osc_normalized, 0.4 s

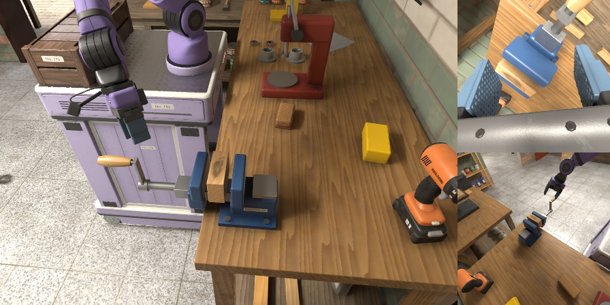R 249 -714 1125, 28 -36 -89, -57 69 -46, 76. Camera 526 -1231 1584, -9 71 -69, 99 10 -2

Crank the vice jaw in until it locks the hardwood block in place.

[-0.524, 0.015, 0.003, 0.387, -0.348, -0.481, -0.61]
